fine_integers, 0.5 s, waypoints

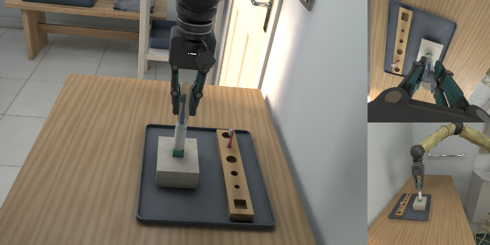R 788 47 188, -1 0 -100, -100 -6 1, 20. Base. Camera 770 -595 582, 3 82 -57, 99 4 10
78825,4732,18826,22833,-21488,-72,2041,0,0,0

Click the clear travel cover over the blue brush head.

78820,4796,17881,22832,-21489,-74,1473,12,0,5
